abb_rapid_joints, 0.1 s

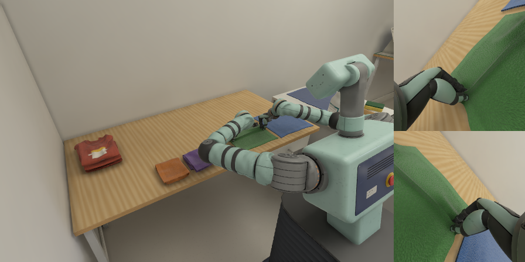R joints 63 46 -40 103 65 -100 85, 617 -157 795, 2 0 -100, 100 1 2, 0, tips 13 30 105, 18 42 105, 2 42 105. L joints 84 41 -66 96 69 -95 103, 616 57 795, 2 0 -100, -100 0 -2, 0, tips 13 -30 105, 18 -42 105, 3 -40 105. Torso joints 131. Base. Camera -200 691 1523, 74 -38 -55, -48 -88 -4
T_ROB_R: MoveAbsJ [63.4,45.7,-39.6,102.7,65.4,-100.3,84.9], vmax, fine, tool0;
T_ROB_R: g_MoveTo 0.0;
T_ROB_R: Set_thumb [13.2,30.4,105.1];
T_ROB_R: Set_index [17.9,41.7,105.4];
T_ROB_R: Set_middle [2.3,41.5,104.8];
T_ROB_L: MoveAbsJ [84.3,40.7,-65.6,96.1,69.3,-95.3,103.3], vmax, fine, tool0;
T_ROB_L: g_MoveTo 0.0;
T_ROB_L: Set_thumb [13.2,-30.3,105.3];
T_ROB_L: Set_index [18.3,-41.9,105.4];
T_ROB_L: Set_middle [3.1,-40.2,104.9];
Set_torso [130.9];
Set_base [0.0,0.0,0.0];

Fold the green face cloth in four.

T_ROB_R: MoveAbsJ [63.3,45.6,-39.8,102.4,64.9,-99.9,84.7], vmax, fine, tool0;
T_ROB_R: Set_thumb [17.9,66.2,85.3];
T_ROB_R: Set_index [15.1,18.7,92.7];
T_ROB_R: Set_middle [4.7,30.5,98.3];
T_ROB_L: MoveAbsJ [84.2,40.6,-65.7,95.9,68.9,-95.0,103.1], vmax, fine, tool0;
T_ROB_L: Set_thumb [18.0,-67.7,84.5];
T_ROB_L: Set_index [14.7,-17.6,91.7];
T_ROB_L: Set_middle [4.6,-29.5,97.8];
Set_base [0.0,0.1,0.0];
